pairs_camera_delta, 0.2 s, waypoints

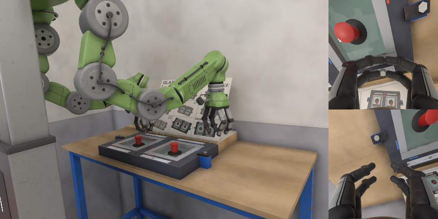R 203 80 873, 7 98 16, -53 -10 84, 34, tips 18 -25 147, 18 25 146, -18 25 147, -18 -25 146. L -101 114 1148, 6 98 17, -53 -11 84, 0, tips 19 10 128, 18 -5 127, -18 -13 130, -18 13 130. Base. Camera 351, -7 -99 -16

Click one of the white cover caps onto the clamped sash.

R: position x=+0 y=+0 z=+0 rotation rx=+0.1 ry=+0.0 rz=+0.0 grip=-1 thumb thumb_x=+0 thumb_y=+1 thumb_z=+0 index index_x=+0 index_y=-1 index_z=+0 middle middle_x=+0 middle_y=-1 middle_z=+0 ring ring_x=+0 ring_y=+1 ring_z=+0 | L: position x=+85 y=+6 z=-64 rotation rx=+0.1 ry=+9.9 rz=+1.6 thumb thumb_x=+0 thumb_y=+0 thumb_z=+0 index index_x=+0 index_y=+0 index_z=+0 middle middle_x=+0 middle_y=+8 middle_z=-4 ring ring_x=+0 ring_y=-8 ring_z=-4 | base forward=+0 left=+0 turn_left=+0.0
